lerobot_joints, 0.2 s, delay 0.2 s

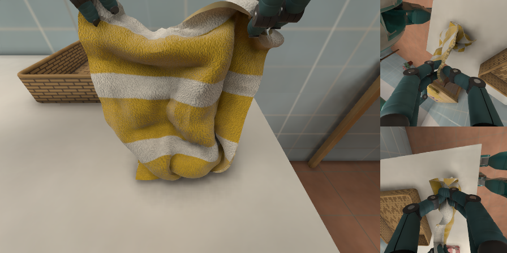R joints 94 50 -67 118 93 -93 -88, 381 -76 220, 9 0 -100, -99 7 -9, 0, tips 0 -5 142, 12 -2 141, -12 10 145. L joints 76 61 -56 99 -60 80 77, 415 102 224, -25 -54 -80, 85 28 -45, 0, tips 0 7 142, 12 -7 145, -12 -9 145. Torso joints 483. Base. Head 0 42. Camera 192 0 246, 74 0 -67, 0 -100 0
{"right_j1.pos": 94.5, "right_j2.pos": 50.1, "right_j3.pos": -67.2, "right_j4.pos": 117.6, "right_j5.pos": 93.2, "right_j6.pos": -92.5, "right_j7.pos": -88.4, "right_grip.pos": 0, "right_thumb_x.pos": 0.0, "right_thumb_y.pos": -4.5, "right_thumb_z.pos": 141.8, "right_index_x.pos": 11.5, "right_index_y.pos": -1.8, "right_index_z.pos": 140.6, "right_middle_x.pos": -11.5, "right_middle_y.pos": 9.5, "right_middle_z.pos": 145.1, "left_j1.pos": 76.0, "left_j2.pos": 60.9, "left_j3.pos": -55.5, "left_j4.pos": 99.0, "left_j5.pos": -60.0, "left_j6.pos": 79.8, "left_j7.pos": 76.7, "left_grip.pos": 0, "left_thumb_x.pos": 0.0, "left_thumb_y.pos": 6.6, "left_thumb_z.pos": 142.2, "left_index_x.pos": 11.5, "left_index_y.pos": -6.8, "left_index_z.pos": 144.9, "left_middle_x.pos": -11.5, "left_middle_y.pos": -8.8, "left_middle_z.pos": 144.9, "t1.pos": 483.4, "forward.pos": 0.0, "left.pos": 0.0, "turn_left.pos": 0.0, "pan.pos": 0.0, "tilt.pos": 41.9}

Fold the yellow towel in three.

{"right_j1.pos": 94.5, "right_j2.pos": 49.8, "right_j3.pos": -67.4, "right_j4.pos": 117.5, "right_j5.pos": 93.0, "right_j6.pos": -92.5, "right_j7.pos": -88.2, "right_grip.pos": 0, "right_thumb_x.pos": 0.0, "right_thumb_y.pos": 11.8, "right_thumb_z.pos": 132.2, "right_index_x.pos": 11.5, "right_index_y.pos": -6.5, "right_index_z.pos": 137.9, "right_middle_x.pos": -11.5, "right_middle_y.pos": -8.7, "right_middle_z.pos": 136.9, "left_j1.pos": 75.9, "left_j2.pos": 60.8, "left_j3.pos": -55.5, "left_j4.pos": 98.9, "left_j5.pos": -59.9, "left_j6.pos": 79.8, "left_j7.pos": 76.7, "left_grip.pos": 0, "left_thumb_x.pos": 0.0, "left_thumb_y.pos": -11.5, "left_thumb_z.pos": 132.0, "left_index_x.pos": 11.5, "left_index_y.pos": 8.2, "left_index_z.pos": 137.6, "left_middle_x.pos": -11.5, "left_middle_y.pos": 7.0, "left_middle_z.pos": 137.1, "t1.pos": 483.5, "forward.pos": 0.1, "left.pos": 0.0, "turn_left.pos": 0.0, "pan.pos": 0.0, "tilt.pos": 41.9}
